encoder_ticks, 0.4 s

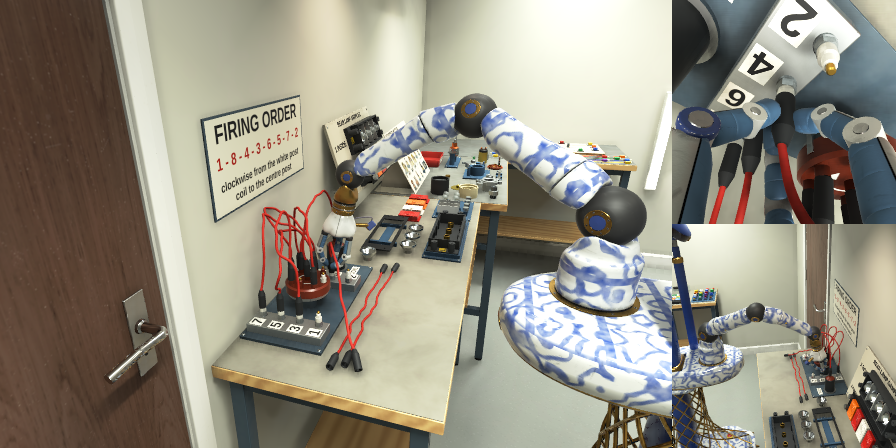R joints 32 57 33 75 -29 46 -94, 656 -111 80, 19 7 -98, -14 99 5, 11, tips 0 -12 144, 4 12 144, -15 0 146. Torso joints 579. Base. Camera 271 894 623, 32 -87 -37, -94 -34 -3
2416,2701,2424,2903,1717,2571,981,11,0,-12,144,4,12,144,-15,0,146,579,0,0,2048

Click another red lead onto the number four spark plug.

2413,2686,2420,2915,1717,2570,993,28,0,10,130,-22,-13,120,22,-12,119,578,0,0,2048
